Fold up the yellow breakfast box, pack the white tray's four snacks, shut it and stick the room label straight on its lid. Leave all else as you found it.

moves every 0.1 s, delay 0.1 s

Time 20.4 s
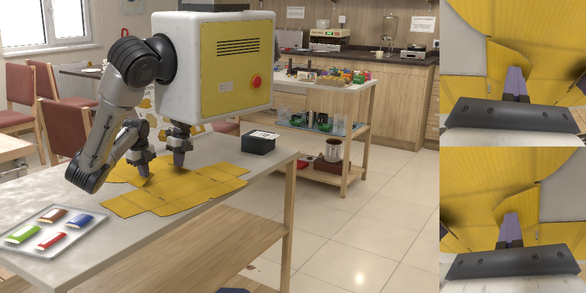C518 R463653668491599491572513568000e527563706 L435653641509599509572487568000e409618559

R517466500508500492500 L500466483493500508500e480485511
R534483493505500494500 L505482467495500506500e471484495
R546500486502500497500 L510499453e468486478
R554509482 L515509444e470488469
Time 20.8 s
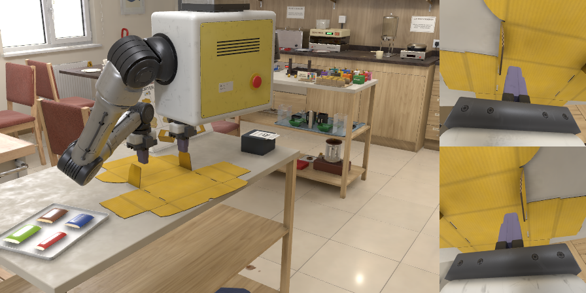C518 R470640667499600500572501569000e530555708 L436640634500600502572499569000e401613562

R553509483 L515510444e481494464
R553509483 L515510446
R554510482e550513490 L516511445
R554509483e553513486 L515510445499500500500
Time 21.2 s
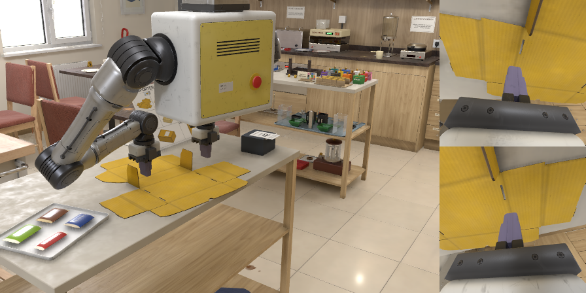C518 R493644660500600500572500569000e547558707 L442643611500600501572500569000e393610547

R553509483e556512482 L515509446
R553509484e553507480 L515510446
R550511485e550503478 L513511449
R539516492e536501483 L506516460
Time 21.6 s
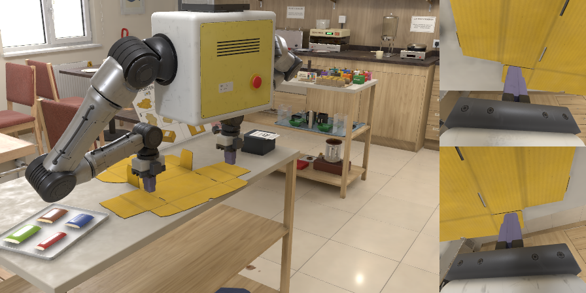C518 R516647653500600500572500569000e570562700 L448647588500600501572500569000e393611528

R527520499 L499519473
R513514503 L497514487
hold
hold
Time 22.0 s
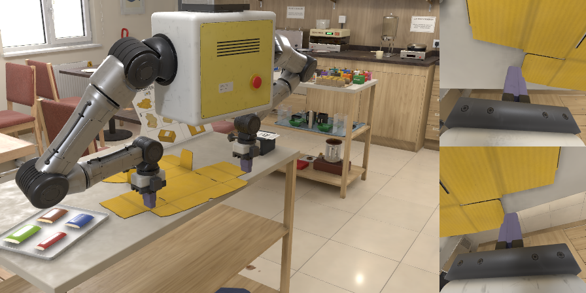C518 R528654651500600500572500569000e581563695 L449654575500600500572500569000e393608516

hold
L500500500
hold
R499504499 L500505500
R499512499 L500512500
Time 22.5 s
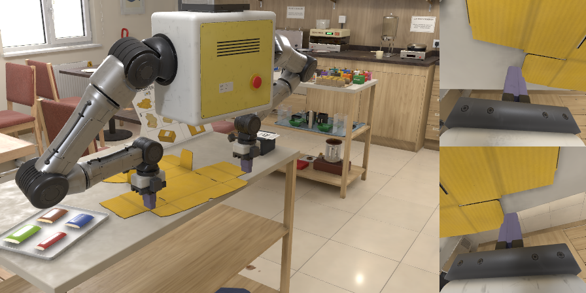C518 R528655651500600500572500569000e580563695 L449655575500600500572500569000e393608516

R498517498 L501517500
R499517499 L501517501
R498513499 L502513502
R498508498 L502508502
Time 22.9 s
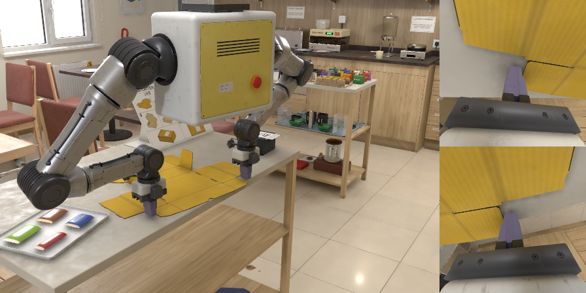C518 R528661651500600500572500569000e578567695 L449661576500600500572500569000e394609516

R497504496 L503504503
R495502495 L505502504
R494502494 L506502505
hold
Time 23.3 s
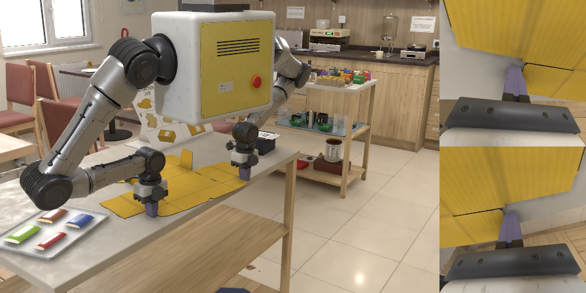C518 R526662649500600500572499569000e575569695 L451662577499600499573501569000e395611518

R499500498 L503499503501499499500
R499496498498500502500 L503495503502499498500
R498490497497500504500 L504490503504500496500
R497485497495499506500 L504486504506500494500
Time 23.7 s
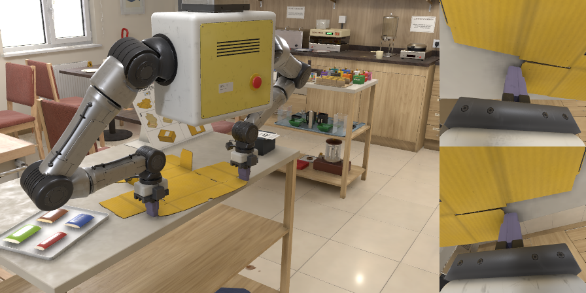C518 R526660649499600499572502569000e577568695 L451660577501600501572498569000e395610517

R495484496494499507500 L505484505506500493500
R494483495494500506500 L506483506506500494500
R492483493495500505500 L507483507505500495500
R491484491 L509483508
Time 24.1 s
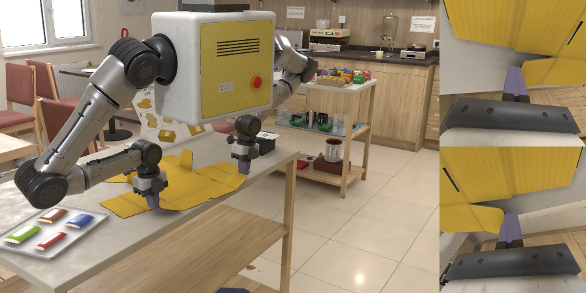C518 R525654648492599492572511569000e581563694 L452654578508599508572489569000e393608515

R494488494 L506487506
R500494500e503493501 L500494500
R506505505 L494505494
R509517509 L490517491
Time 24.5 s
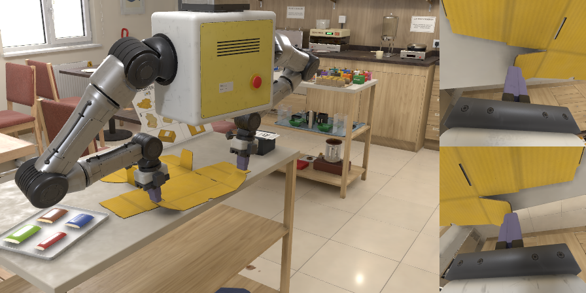C518 R524650647490599491571514569000e583561694 L453650579510599509572487569000e393608516

R509524508 L491525491
R505525505 L495526495
R500520500 L500519501
R495510496 L504509505
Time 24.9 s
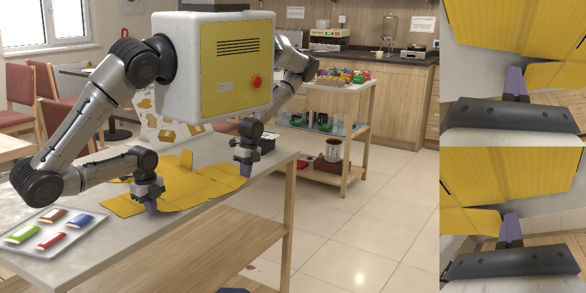C518 R527660650490599491571514569000e582563694 L450660576510599509572487569000e392606511

R494499494498500502500 L506499506503500498500
R495491495494500507500 L506491505506500494500
R495486495491500510500 L506486505509500490500
R493484493490500510500 L507484506510500489500
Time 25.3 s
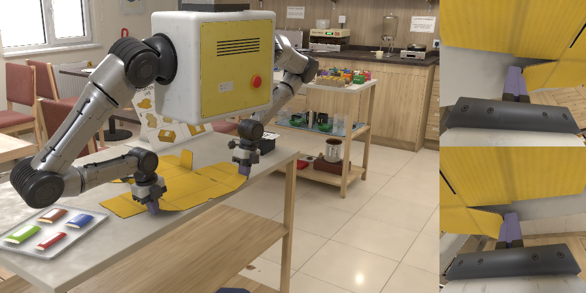C518 R525658648482597483570524567000e584562693 L453658579517597516570476567000e391605510

R491483492490500510500 L508484508510500490500
R489484490491500510500 L510484510509500491500
R489486489493500507500 L512486511507500493500
R489488489 L511488511
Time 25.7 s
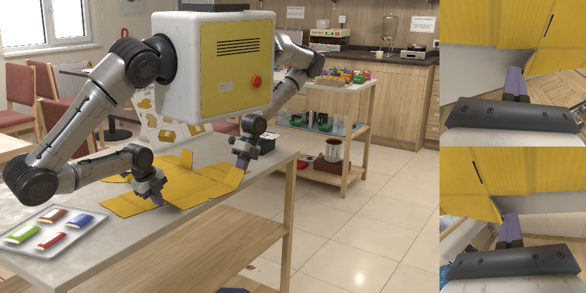C518 R521652644471592472566540563000e587558692 L456652582529592528566460563000e390602507

R488490488500500500500e488506505 L512490512500500500500
R485493486503500497500e481513508 L515492515497500503500
R483495484505500496500 L518495517496500504500
R482498482504500496500 L519498518496500504500
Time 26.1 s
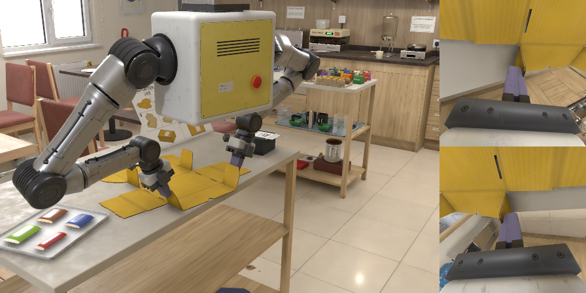C518 R515649639472592473567539564000e583561694 L462648587528592527567461564000e393607513

R482503482502500497500 L518503517497500503500
R482508483 L517508517
R483512484502500498500 L516512516498500502500e520515518
R485516486503500497500 L515516514497500503500e521514518
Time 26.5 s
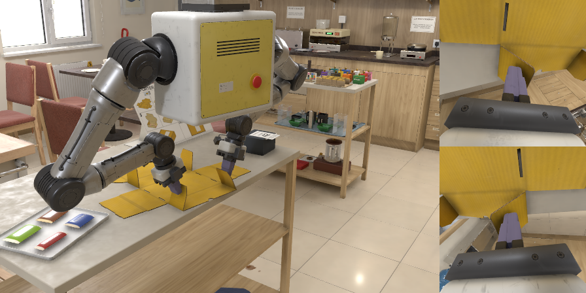C518 R508650631475594476568534565000e572571696 L469650595525594523568466565000e400615525

R488518488505500495500 L512518511495500505500
R492518492507500493500 L508518508493500507500
R495515495507500492500 L505515505493500508500
R497511497507500492500e475515497 L503511503493500508500
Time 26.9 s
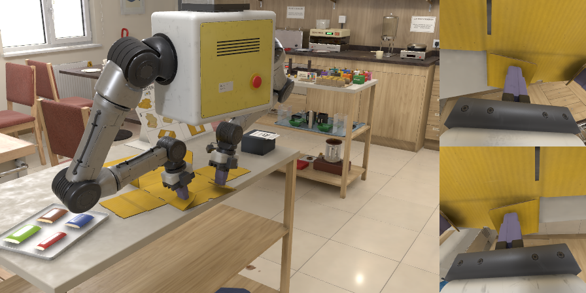C518 R503658627484597484571523567000e560583694 L474658599516597515570478567000e408620534

R498507498505499495500e481509499 L501506501495500505500
R499503500503499498500
R500497500501500499500 L500497500
R500488500 L500488500500500501500
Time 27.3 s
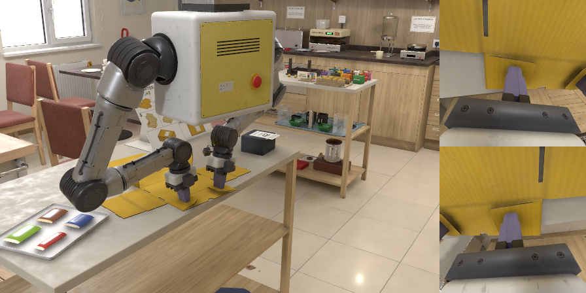C518 R502659626490599491571514569000e552587694 L474659600510599510572486568000e411622539

R497479504 L500482500
R491472512 L501482500
R484471520 L499483500502499502532
R481474526501500499500e492474516 L498483501507498507500
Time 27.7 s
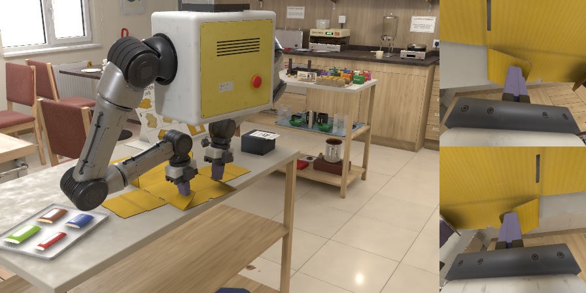C518 R500650630490599490571514569000e552583696 L475653599509599510572486568000e411622540

R479478531 L497483502511498511500
R477480534502500498500 L497483502513499513500
R476484536502500498500 L497483502513498514500
R475488537502500498500 L497482502513498514500
